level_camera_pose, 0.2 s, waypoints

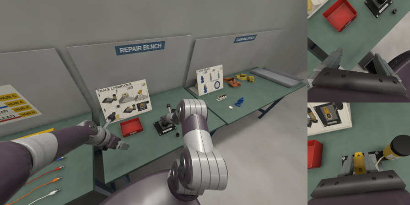R 79 656 540, -28 73 62, 91 0 42, 33. L -179 509 259, 24 92 31, 87 -6 -50, 94. Base. Camera 734, 0 67 74, 100 0 0
R520664385472573562591500542033 L455627315524592531587494450094 B500500500

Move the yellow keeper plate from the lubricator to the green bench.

R526658384471573562591500542000
